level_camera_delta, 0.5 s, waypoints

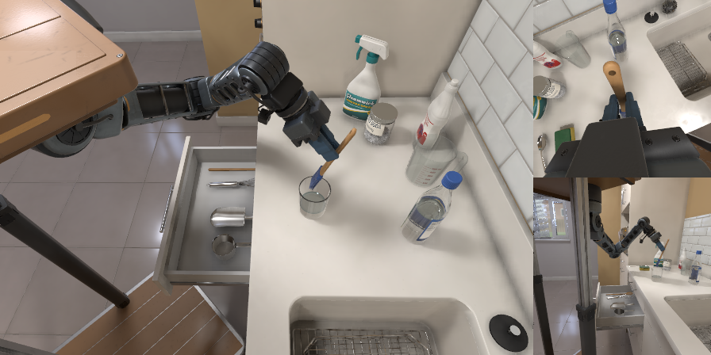R 121 504 443, 61 77 -18, -27 -1 -96, 15. Camera 1051, -2 80 60, 100 3 0

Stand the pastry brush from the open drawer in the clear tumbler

R506543498502500508485
